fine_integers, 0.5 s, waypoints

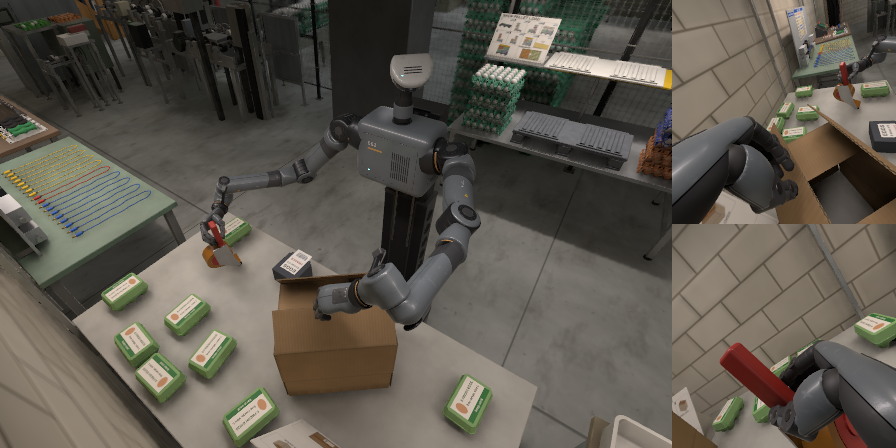R 611 -446 228, 33 90 -27, 94 -34 0, 16, tips 18 31 123, 25 63 125, 6 63 125, -14 62 121. L 695 177 413, -21 -20 -96, -59 81 -4, 11, tips 17 -33 124, 25 -60 124, 6 -60 125, -14 -61 121. Base. Camera 1077 496 1154, -57 -45 -68, -59 81 -4
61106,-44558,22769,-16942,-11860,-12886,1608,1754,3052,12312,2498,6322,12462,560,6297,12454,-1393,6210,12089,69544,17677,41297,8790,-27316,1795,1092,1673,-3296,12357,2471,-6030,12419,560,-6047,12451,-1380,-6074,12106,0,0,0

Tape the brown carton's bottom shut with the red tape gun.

60945,-44676,26969,-15389,-9777,-15291,123,1962,5700,11263,2397,4811,11952,560,5462,12081,-1404,5844,11954,69469,17672,41258,8774,-27350,1811,1078,1666,-3339,12384,2460,-6111,12518,560,-6041,12454,-1374,-6108,12100,-1,1,8
